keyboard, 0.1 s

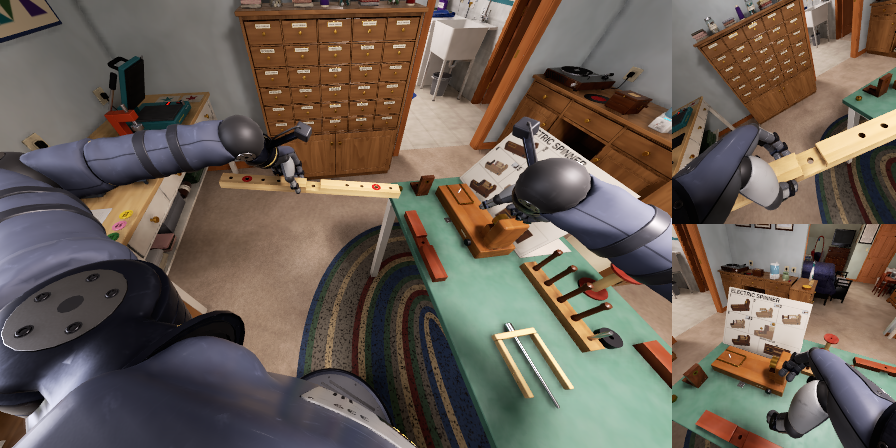R 369 363 358, -11 86 50, 99 3 16, 51, tips 15 14 124, 23 80 125, 6 80 125, -10 40 66, -22 39 60. L -100 387 462, 26 97 0, 4 -1 -100, 29, tips 14 -24 124, 23 -68 125, 6 -68 125, -10 -43 56, -22 -42 51. Base. Head 28 50. Camera 653, 0 77 64, 100 0 0

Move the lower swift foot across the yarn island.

R> a6 f23 w4 L> x15
